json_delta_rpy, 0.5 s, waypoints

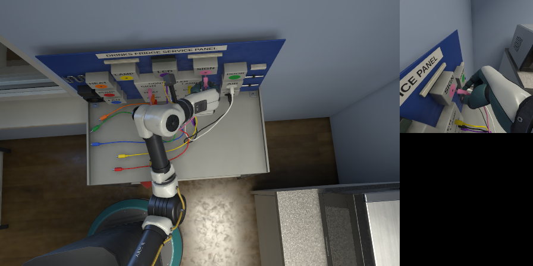R 553 -519 343, 65 -17 -74, -21 -98 4, 2, tips 15 33 124, 16 56 126, 6 44 65, -10 42 57, -22 42 52. Base. Camera 248 -440 1270, 17 -3 -98, -19 -98 0

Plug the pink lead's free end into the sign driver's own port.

{"arm": {"position": {"x": 7.9, "y": -2.8, "z": -2.0}, "rotation": {"roll": 0.6, "pitch": 2.6, "yaw": 1.1}, "grip": 0.00, "thumb": {"thumb_x": 0.2, "thumb_y": 7.6, "thumb_z": -2.1}, "index": {"index_x": 1.0, "index_y": -8.3, "index_z": -2.9}, "middle": {"middle_x": 0.0, "middle_y": 0.0, "middle_z": 0.1}, "ring": {"ring_x": -0.1, "ring_y": -0.1, "ring_z": 0.0}, "little": {"little_x": 0.6, "little_y": 0.1, "little_z": -0.1}}, "base": {"forward": -0.2, "left": -0.1, "turn_left": 0.0}}
